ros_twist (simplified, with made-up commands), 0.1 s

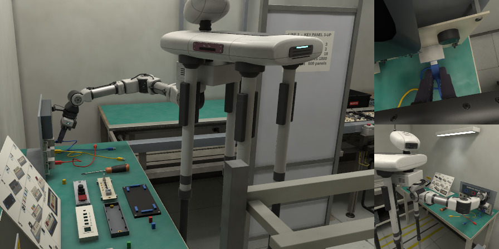R 774 345 62, 18 34 -92, 87 -48 -1, 14. Base. Camera -838 1259 677, 63 -72 -28, -75 -66 3

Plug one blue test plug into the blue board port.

twist: {linear: {x: 0.021, y: 0.033, z: 0.000}, angular: {x: 0.04, y: -0.05, z: -0.01}}
gripper: {position: 0.000}
cmd_vel: {linear: {x: -0.002, y: -0.003}, angular: {z: -0.01}}
